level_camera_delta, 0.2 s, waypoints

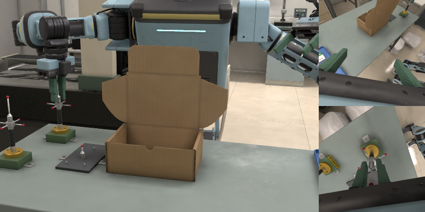R -306 314 1171, -1 100 1, 51 0 86, 21. L 389 164 1166, -70 63 -34, -36 10 93, 110. Base. Camera 452, 0 28 96, 100 -1 0

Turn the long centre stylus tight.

R500499500500481500500 L500500500 B500500500
